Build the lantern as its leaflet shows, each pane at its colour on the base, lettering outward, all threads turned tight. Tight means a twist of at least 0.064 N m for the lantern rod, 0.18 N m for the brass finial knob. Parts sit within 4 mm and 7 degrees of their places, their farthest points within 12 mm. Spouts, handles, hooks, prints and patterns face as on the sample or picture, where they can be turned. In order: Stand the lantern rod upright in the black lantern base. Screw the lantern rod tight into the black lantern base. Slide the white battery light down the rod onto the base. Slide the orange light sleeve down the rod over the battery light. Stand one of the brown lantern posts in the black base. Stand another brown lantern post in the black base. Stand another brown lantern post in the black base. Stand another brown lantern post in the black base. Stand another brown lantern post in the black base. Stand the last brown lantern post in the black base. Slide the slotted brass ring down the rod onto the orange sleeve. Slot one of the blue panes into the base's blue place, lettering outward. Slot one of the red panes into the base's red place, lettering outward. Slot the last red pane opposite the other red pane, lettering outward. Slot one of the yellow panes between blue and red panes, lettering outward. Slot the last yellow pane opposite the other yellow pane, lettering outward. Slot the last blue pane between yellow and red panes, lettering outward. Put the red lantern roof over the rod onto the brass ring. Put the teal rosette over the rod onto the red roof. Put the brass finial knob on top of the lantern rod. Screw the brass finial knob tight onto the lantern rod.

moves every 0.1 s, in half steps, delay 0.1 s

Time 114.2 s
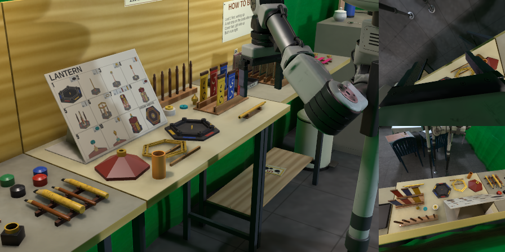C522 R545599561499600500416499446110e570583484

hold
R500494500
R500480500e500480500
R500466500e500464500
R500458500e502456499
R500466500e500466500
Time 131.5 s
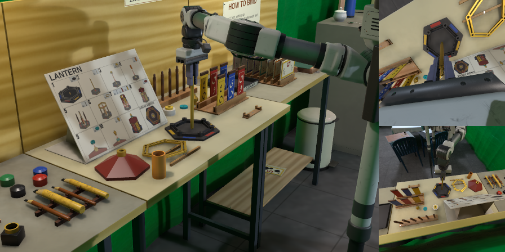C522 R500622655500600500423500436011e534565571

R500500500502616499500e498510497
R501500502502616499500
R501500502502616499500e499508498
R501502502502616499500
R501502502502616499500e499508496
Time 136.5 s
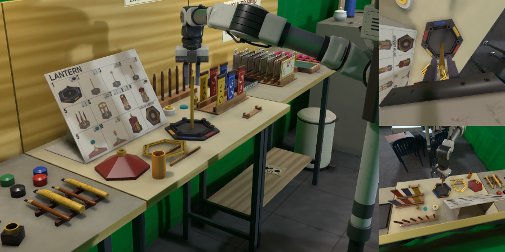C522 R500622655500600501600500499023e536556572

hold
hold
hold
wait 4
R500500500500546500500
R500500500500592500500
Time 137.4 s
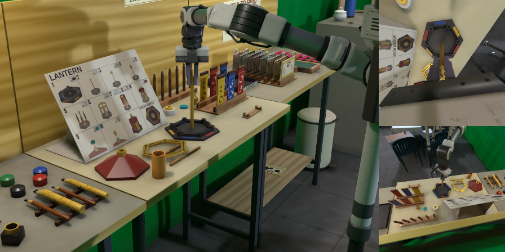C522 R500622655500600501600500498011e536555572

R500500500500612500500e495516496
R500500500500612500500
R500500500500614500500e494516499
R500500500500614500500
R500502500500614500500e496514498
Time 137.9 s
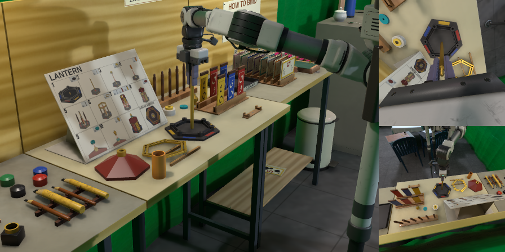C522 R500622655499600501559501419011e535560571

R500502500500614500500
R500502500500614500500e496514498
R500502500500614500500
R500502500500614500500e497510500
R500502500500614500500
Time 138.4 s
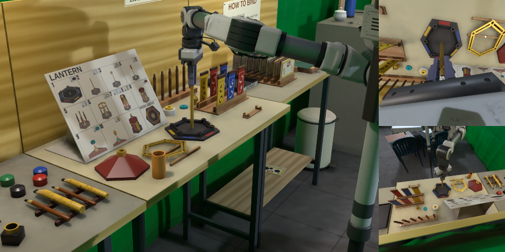C522 R500622655499600501462500408011e534564571

R500502500499614498500e498510501
R500502500500614497500
R500502500500614500500e497512500
R501502502500614500500
R501502502500614500500e498510501
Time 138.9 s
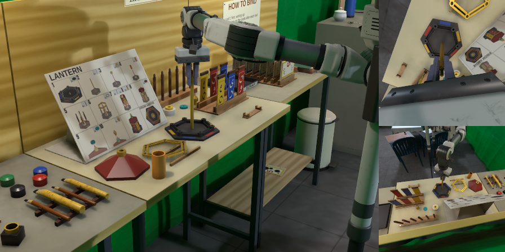C522 R500622655499600501401499485011e533567570

R501502502502614499500
R500502500502614499500e497508502
R500502500502614499500
R501502502502614499500e498506501
R501502502502614499500
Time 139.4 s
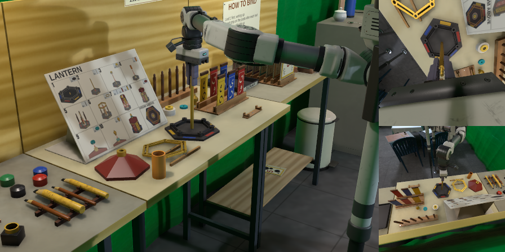C522 R500622655499600501435499576011e533570570

R501502502502614499500
R501502502502614499500e498508501
R501502502500614497500
R503502500500614497500e500504500
R502502499502614499500
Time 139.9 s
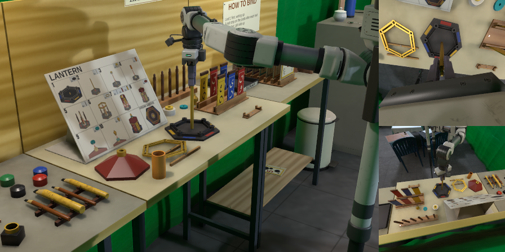C522 R500623655499600501531499595012e532572571

R500502500502606499512
R501502502500568500500
hold
R500502500500504497500
hold
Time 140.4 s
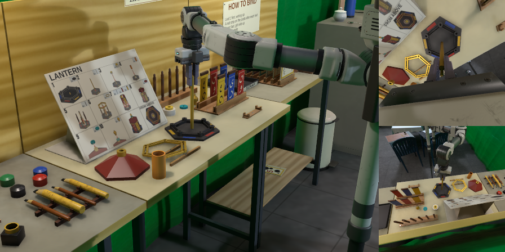C522 R500623655499600501586500551011e532573571

hold
R500502500500500500500
R500500500
R500500500500492500500e502492496
R500500500500454500500e502490496
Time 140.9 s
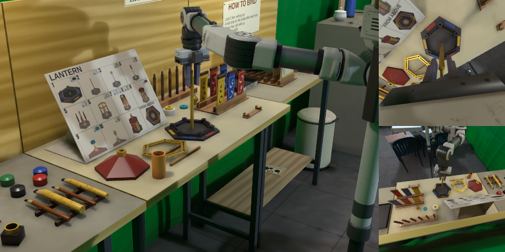C522 R500623655500600501586500551024e532574571

R500498500500412500500
R500500500500390500500e500496500
R500500500500386500500
R500500500500386500500e502488499
R500500500500386500500
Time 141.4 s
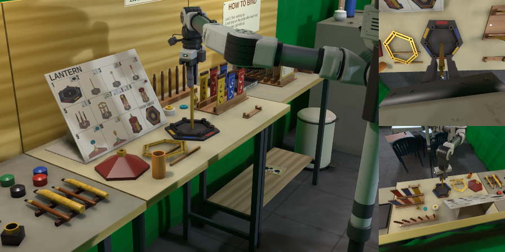C522 R500623655500600501531499595024e532572570

R500498500500384500500
R500498500500384500500e500494503
R500500500499386498500e503486500
R500500500499386498500
R500500500498386501500e503488500
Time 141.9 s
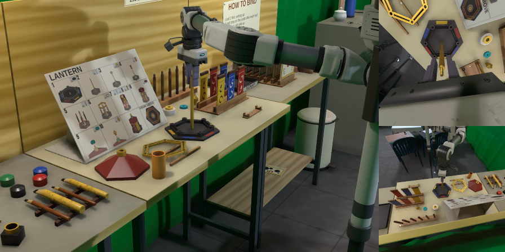C522 R500623655500600501434499575024e533570570

R500500500498386501500
R500500500500386500500e501488502
R500500500500386500500
R500498500500386500500e503486500
R500500500500386500500
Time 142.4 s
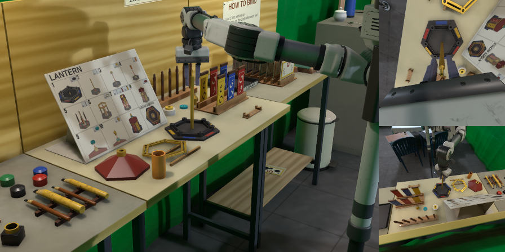C522 R500623655499600501401500483024e533567570

R500500500499384498500e504484505
R500500500499384498500
R500498500500386500500
R500500500498386501500e504486502
R500500500498386501500
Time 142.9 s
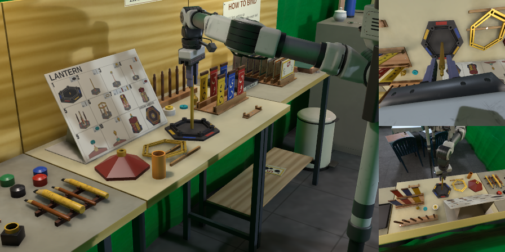C522 R500623655500600501464501407024e534564571

R500500500500386500500e504484502
R500500500500386500500
R499498498500386500500e504484502
R500498500500386500500
R500500500500384500500e507480502
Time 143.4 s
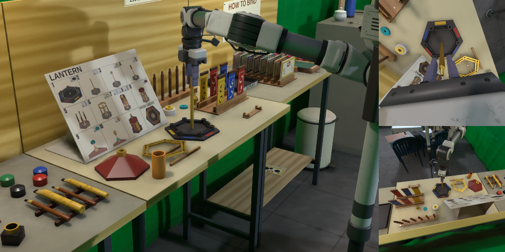C522 R500623655500600501561501421024e535560572

R500500500500384500500
R500498500500394500500
R500500500500432500500
hold
R500500500500496500500
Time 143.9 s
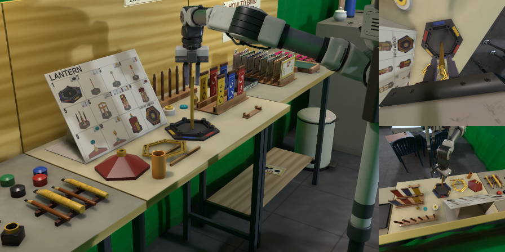C522 R500622655500600501600500499024e536557572

R500500500500500500476
hold
hold
hold
hold
hold
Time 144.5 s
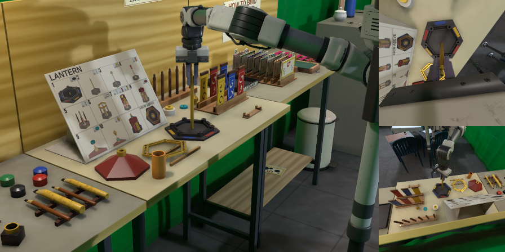C522 R500622655500600501600500501012e536557572

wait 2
R500500500500546500500e500500500
R500500500500590500500
R500500500500612500500e495516496
R500500500500614500500
R500500500500614500500e494516499
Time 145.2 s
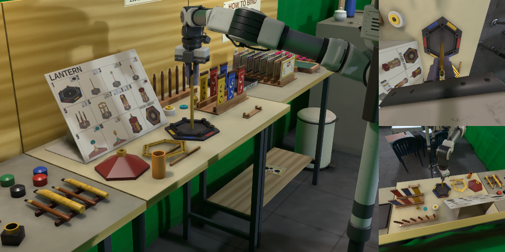C522 R500622655500600501588501452011e535558572

R500500500500614500500
R500500500500614500500e496512498
R500500500500616500500
R500500500500616500500e497510500
R500500500500614500500
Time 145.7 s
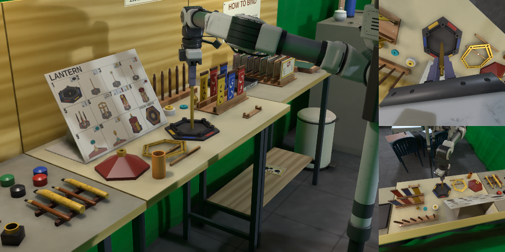C522 R500622655499600501504501400011e534563571

R500500500500614500500e497512500
R500500500499614498500
R500502500499614498500e498512501
R500502500502614499500
R500502500500616500500e497510500
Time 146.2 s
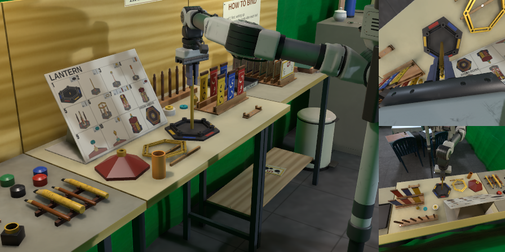C522 R500623655499600501417500445011e533566570

R501502502500616500500
R501502502500614500500e498508501
R501502502500614500500
R500502500500614500500e498508501
R500502500500614497500
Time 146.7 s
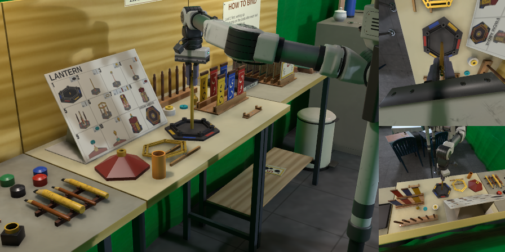C522 R500623655499600501410499543011e533569570

R500502500500614497500e500506500
R501502502500616500500
R501502502500616500500
R501502502502614499500e498508501
R501502502502614499500
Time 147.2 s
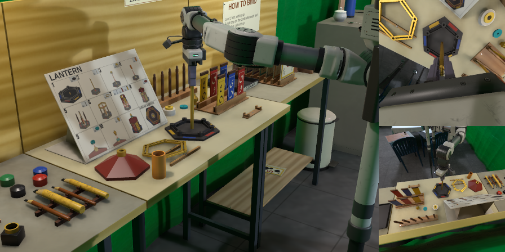C522 R500623655499600501501499600011e532571570

R501502502502614499500
R501502502502614499500e499508498
R503502500502608499512
R500502500502570499500
hold
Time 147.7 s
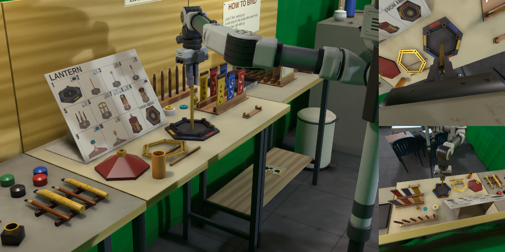C522 R500623655499600501579500561011e532573570

R501502502499504498500
hold
R500500500
R499498498502492499500
R499498498501454502500e501490494
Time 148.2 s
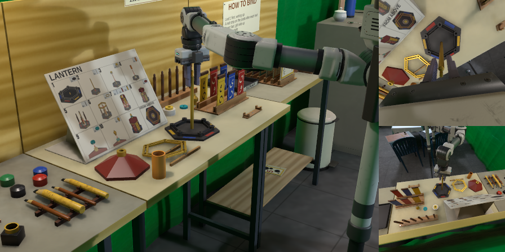C522 R500623656500600500586500551023e532573571

R500500500500412500500
R500500500500390500500e500492500
R500500500500386500500
R500500500498386501500e502490499
R500500500500386500500
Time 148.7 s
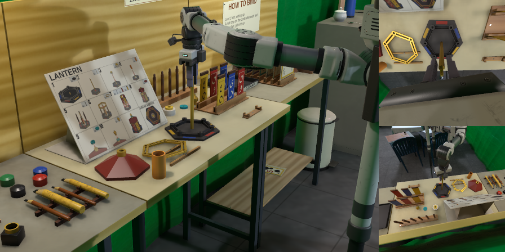C522 R500623655500600501531499595023e532572570

R500500500500386500500e502488499
R500500500500386500500
R500498500498386501500
R500500500499384498500e501494502
R500500500500384500500
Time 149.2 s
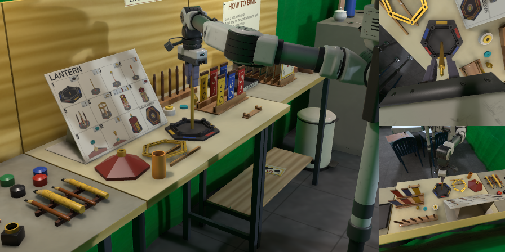C522 R500623655499600501435499576023e533570570

R500500500500386500500e501488502
R500500500500386500500
R500500500500386500500e501488504
R500500500500386500500
R500498500499386498500e504484502
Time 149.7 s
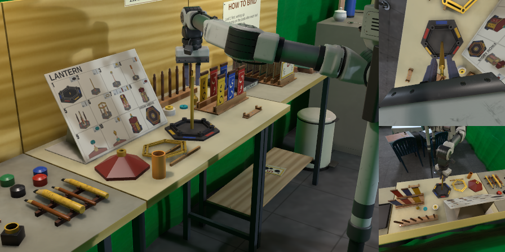C522 R500623655499600501404500473023e533567570

R500500500499386498500
R500498500498386501500e504484502
R500500500500384500500
R500500500500384500500e502488503
R500500500500386500500
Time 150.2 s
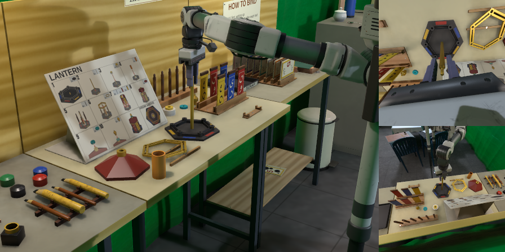C522 R500622655500600501464501407023e534564571

R500498500500386500500e505478504
R500500500500386500500
R500500500500386500500
R500500500500386500500e504486502
R500500500500386500500
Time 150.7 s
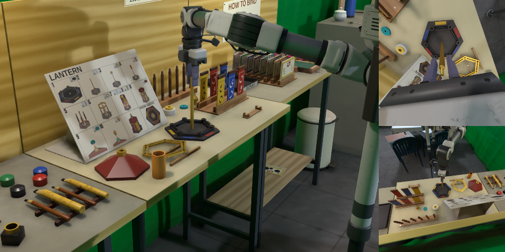C522 R500623655500600501561501421023e535561571

R500498500500386500500e506480505
R500498500499392498500
R500498500500430500500
R500500500500472500500
hold
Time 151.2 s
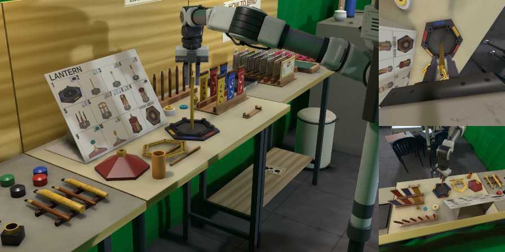C522 R500622656500600501600500500023e536557572

R500500500500500500476
hold
hold
R499500498
hold
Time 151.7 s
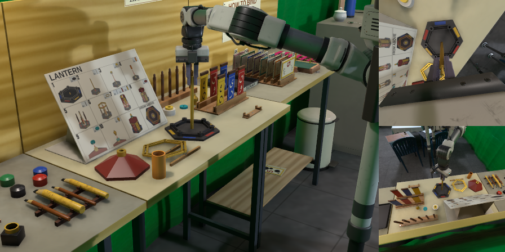C522 R500622655500600501600500502012e536557572

hold
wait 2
R500500500500546500500e500500500
R500502500500592500500
R500502500500614500500
R500502500500614500500e495518496
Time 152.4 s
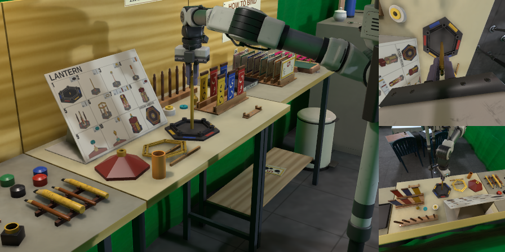C522 R500622655500600501592501461011e536558572

R500502500500614500500
R500502500500614500500e496514498
R500502500502614499500
R500502500500614500500e496514498
R500502500500616500500
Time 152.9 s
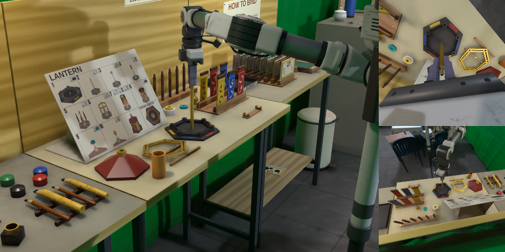C522 R500622655499600501515501401011e534562571

R500502500499616498500e497514500
R500502500500614500500
R500502500500614500500e497510500
R500502500499614498500
R500502500499614498500e498512501
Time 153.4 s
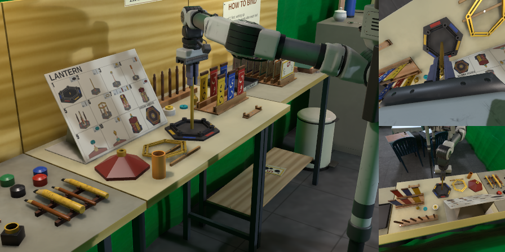C522 R500622655499600501423500437011e533566570

R500502500500614500500
R501502502500616500500e498508501
R501502502500616500500
R501502502502614499500e498506501
R501502502500614497500
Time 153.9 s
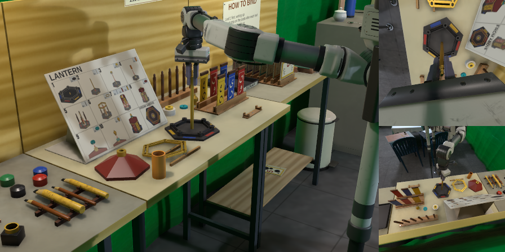C522 R500622655499600501406499534011e533569570

R501502502500614500500
R501502502502616499500e497512500
R501502502502616499500
R501502502502614499500e498506501
R501502502500614497500
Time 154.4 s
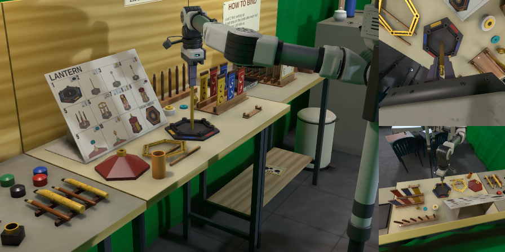C522 R500622655499600501480499598011e532571570

R503502500502614499500e498504501
R503502500502614499500
R503502500500614497500e500508500
R503502500500608497512
R503502500500570497500
